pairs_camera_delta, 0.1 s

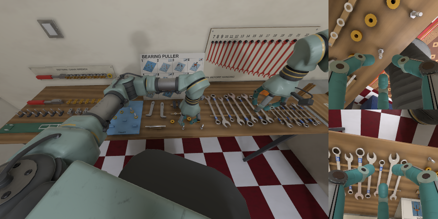R 420 -13 481, 1 65 76, -94 -25 22, 34, tips 0 -25 147, 21 13 147, -22 12 147. L 117 60 580, 1 65 76, 94 25 -22, 34, tips 0 25 147, 22 -12 146, -22 -13 146. Base. Head 19 48. Camera 563, -1 -65 -76

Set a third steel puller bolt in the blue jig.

R: position x=+0 y=+0 z=+0 grip=+1 thumb thumb_x=+0 thumb_y=+0 thumb_z=+0 index index_x=+0 index_y=+0 index_z=+0 middle middle_x=+0 middle_y=+1 middle_z=+0 | L: position x=-2 y=-1 z=+1 grip=+1 thumb thumb_x=+0 thumb_y=+0 thumb_z=+0 index index_x=+0 index_y=+0 index_z=+0 middle middle_x=+0 middle_y=+0 middle_z=+0
